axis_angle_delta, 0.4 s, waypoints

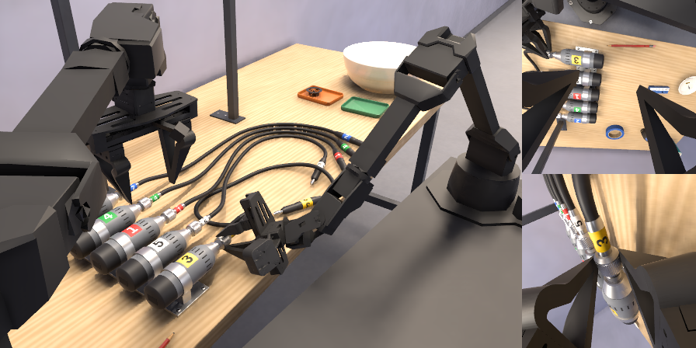R 359 10 47, 83 36 -44, -45 -4 -89, 24. L 303 186 284, 1 4 -100, 0 100 4, 66. Camera -145 470 613, 57 -63 -53, -75 -66 0

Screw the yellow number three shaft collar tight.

right position: 0.0 0.0 0.1; rotation: -0.21 0.98 0.07 16.0; gripper: 1.9
left position: 0.0 0.0 0.0
